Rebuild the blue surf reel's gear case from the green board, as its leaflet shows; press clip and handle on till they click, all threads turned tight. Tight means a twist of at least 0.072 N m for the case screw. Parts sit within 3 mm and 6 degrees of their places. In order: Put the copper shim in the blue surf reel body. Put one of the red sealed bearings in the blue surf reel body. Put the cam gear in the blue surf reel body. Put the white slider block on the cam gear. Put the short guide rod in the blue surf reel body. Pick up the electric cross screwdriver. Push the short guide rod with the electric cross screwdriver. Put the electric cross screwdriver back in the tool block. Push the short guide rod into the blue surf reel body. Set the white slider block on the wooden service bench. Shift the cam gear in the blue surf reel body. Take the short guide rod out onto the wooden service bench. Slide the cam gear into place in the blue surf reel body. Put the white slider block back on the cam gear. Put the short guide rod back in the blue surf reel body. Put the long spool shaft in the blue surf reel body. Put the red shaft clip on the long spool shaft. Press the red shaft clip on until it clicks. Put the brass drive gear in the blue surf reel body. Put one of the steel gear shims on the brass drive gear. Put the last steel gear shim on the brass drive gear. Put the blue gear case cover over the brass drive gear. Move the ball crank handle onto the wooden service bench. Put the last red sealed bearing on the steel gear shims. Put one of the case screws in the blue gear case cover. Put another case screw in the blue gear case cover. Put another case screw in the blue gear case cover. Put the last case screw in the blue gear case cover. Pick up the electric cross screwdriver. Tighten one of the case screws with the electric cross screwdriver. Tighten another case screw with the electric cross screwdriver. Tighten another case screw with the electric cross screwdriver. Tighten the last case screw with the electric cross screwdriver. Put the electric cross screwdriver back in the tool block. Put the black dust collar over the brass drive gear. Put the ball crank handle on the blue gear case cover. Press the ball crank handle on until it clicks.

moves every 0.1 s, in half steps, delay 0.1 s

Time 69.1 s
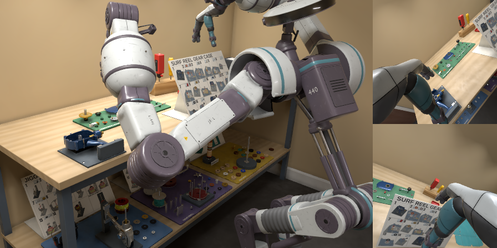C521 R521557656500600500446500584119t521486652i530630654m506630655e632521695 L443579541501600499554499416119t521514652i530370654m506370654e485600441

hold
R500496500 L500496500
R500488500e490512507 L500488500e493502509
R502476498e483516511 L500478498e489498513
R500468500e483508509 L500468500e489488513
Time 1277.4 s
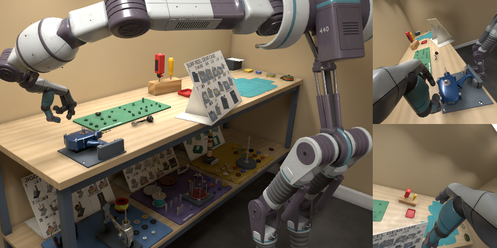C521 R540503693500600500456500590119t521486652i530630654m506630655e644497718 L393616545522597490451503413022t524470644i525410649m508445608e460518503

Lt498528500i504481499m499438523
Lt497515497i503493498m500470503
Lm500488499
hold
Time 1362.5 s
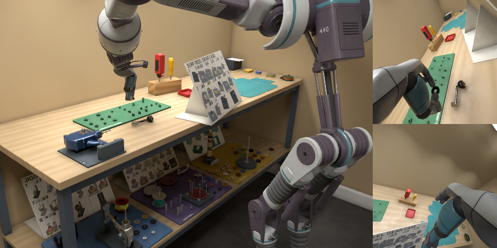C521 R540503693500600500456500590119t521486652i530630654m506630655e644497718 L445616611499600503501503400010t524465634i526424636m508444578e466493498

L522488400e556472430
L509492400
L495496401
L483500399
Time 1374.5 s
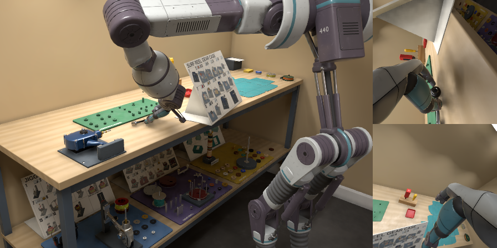C521 R540503693500600500456500590119t521486652i530630654m506630655e644497718 L466640620431567526469505405025t521474653i522410655m509446593e459524506

Lt500496500i501505500
Lt500496500i501505500
Lt500496500i501505500
Lt500495500i500505500
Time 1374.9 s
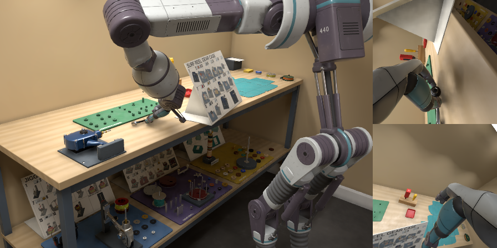C521 R540503693500600500456500590119t521486652i530630654m506630655e644497718 L466640620431567526469505405018t521469653i523416655m509446593e459524506

Lt500499500i500501500
Lt501494498i501506498m500500498
Lt501487496i502512496m500501496
Lt501483495i502516495
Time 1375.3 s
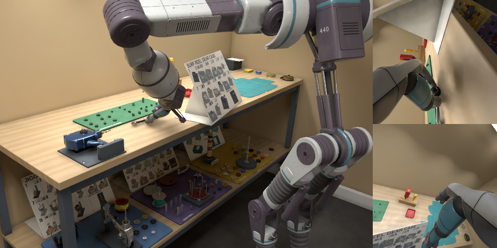C521 R540503693500600500456500590119t521486652i530630654m506630655e644497718 L466640620431567526469505405016t521468654i523418655m509446593e459524506

L500496500t501484496m500500496
L500490500m500500496
L500480500m500500496
L500468500m500500496
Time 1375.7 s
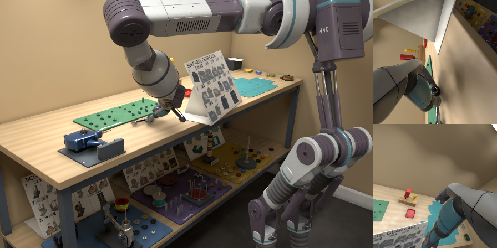C521 R540503693500600500456500590119t521486652i530630654m506630655e644497718 L465640620431567526469506405013t521466653i523419654m509446588e459523506

L500452500m500500496
L500436500
L502442500m500500496
L500468500
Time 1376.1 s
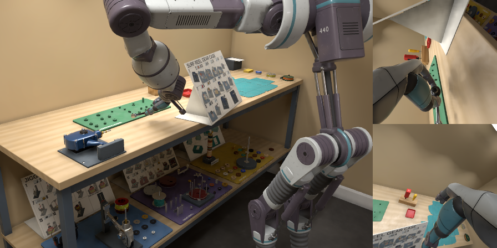C521 R540503693500600500456500590119t521486652i530630654m506630655e644497718 L465630620431567526469505405013t521466653i523419654m509446583e460515504

L500492500
L498500502t502485496m500498498
hold
hold
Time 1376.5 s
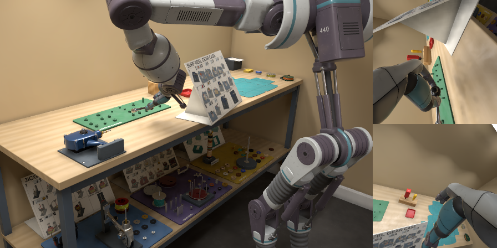C521 R540503693500600500456500590119t521486652i530630654m506630655e644497718 L465625620431567526469505405013t521466653i523419654m509446580e460511503

hold
L508496490499500496500
L513494481496500491500
L510490469495502487500e513456483
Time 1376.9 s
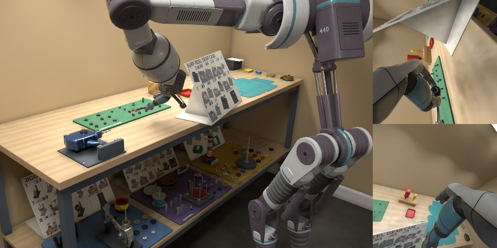C521 R540503693500600500456500590119t521486652i530630654m506630655e644497718 L466625619432569526469506405014t521466653i523419654m509444579e461508502

L507488462495504483500e520448478
L500484457494504481500e523432479
L491484453492502479500e526432479
L484484450490502480500e530430476
